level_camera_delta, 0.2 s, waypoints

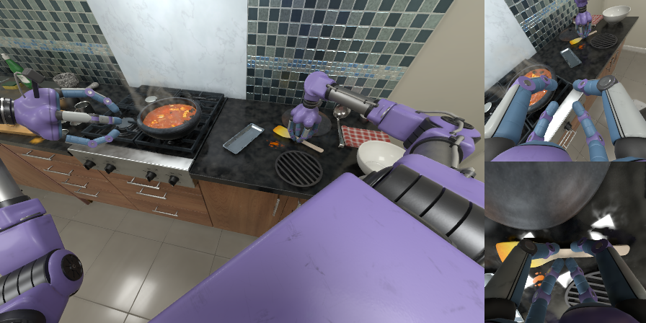R 286 581 666, 0 100 0, -1 0 -100, 25, tips 0 -29 179, 31 -3 180, -2 16 181, -19 2 181. L -396 317 439, 70 50 51, 71 -41 -57, 49, tips 0 35 179, 35 0 179, 0 -34 179, -35 0 179. Camera 604, 0 76 66, 100 0 0

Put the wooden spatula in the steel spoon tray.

R491481510500500500485t500505498i490504496m502489495r512498494 L500500500500500500501t500500500i500500500m500500501r500500500
